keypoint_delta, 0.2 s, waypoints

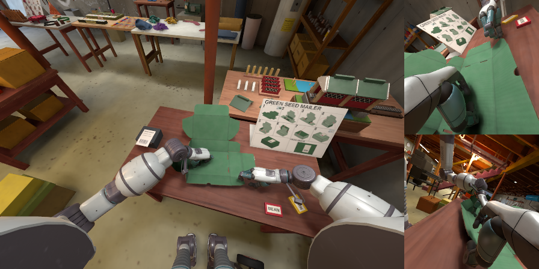R 222 710 213, -49 87 2, -83 -47 31, 22, tips 24 29 133, 25 88 135, 9 55 93. L -1 746 331, 1 100 1, -91 2 -43, 8, tips 25 -39 130, 26 -80 131, 9 -55 84. Base. Head 0 54. Camera 744, 0 81 59, 100 0 0

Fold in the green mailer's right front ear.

R478515506504502499497497502t500499500i500501500m500500500 L498513498490500495501501500t500504503i499498503m500501503 B500500500
